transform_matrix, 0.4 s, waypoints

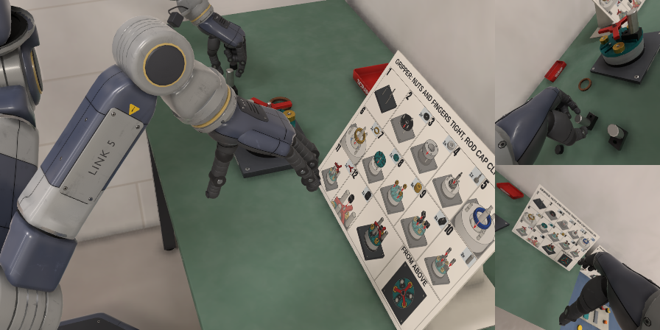R 375 -379 327, 0 0 -100, 100 0 0, 96, tips 15 -12 123, 21 106 124, 4 106 125, -13 107 122, -28 104 102. L 510 310 58, 2 -2 -100, -89 46 -3, 16, tips 15 -25 125, 15 -68 125, 7 -44 74, -10 -40 66, -21 -39 60. Base. Camera 199 -974 865, 20 74 -64, 96 -28 -2
right matrix: 0.000 1.000 -0.002 0.375 1.000 0.000 0.000 -0.379 0.000 -0.002 -1.000 0.327; gripper: 0.096; thumb: 0.015 -0.012 0.123; index: 0.021 0.106 0.124; middle: 0.004 0.106 0.125; ring: -0.013 0.107 0.122; little: -0.028 0.104 0.102
left matrix: -0.464 -0.885 0.023 0.510 -0.886 0.464 -0.019 0.310 0.006 -0.030 -1.000 0.058; gripper: 0.016; thumb: 0.015 -0.025 0.125; index: 0.015 -0.068 0.125; middle: 0.007 -0.044 0.074; ring: -0.010 -0.040 0.066; little: -0.021 -0.039 0.060
base: 0.000 0.000 0.000

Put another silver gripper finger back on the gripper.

right matrix: 0.000 1.000 -0.001 0.375 1.000 0.000 0.000 -0.380 0.000 -0.001 -1.000 0.327
left matrix: -0.467 -0.884 0.025 0.510 -0.884 0.466 -0.021 0.311 0.007 -0.032 -0.999 0.058; gripper: 0.007; thumb: 0.015 -0.032 0.125; index: 0.015 -0.063 0.125
